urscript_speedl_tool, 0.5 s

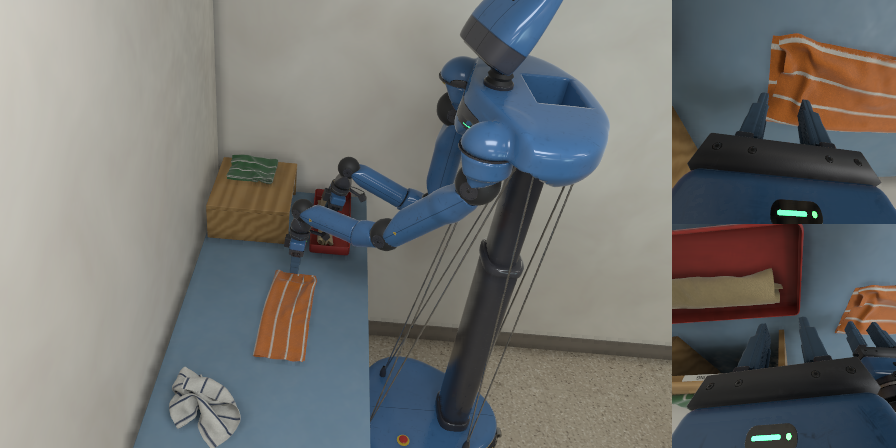R 75 1262 1764, -26 96 0, 8 3 -100, 42. L -25 1347 1589, -6 100 -7, -10 -8 -99, 43. Base. Camera 2245, 5 59 81, 100 -9 0

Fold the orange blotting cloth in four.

speedl(in_tool([0.000, -0.003, 0.000, 0.00, 0.01, 0.02]), a=5) # right
rq_move(142) # right
speedl(in_tool([0.002, -0.015, 0.047, 0.00, 0.00, 0.00]), a=5) # left
rq_move(139) # left
set_base([0.000, 0.000, 0.000])
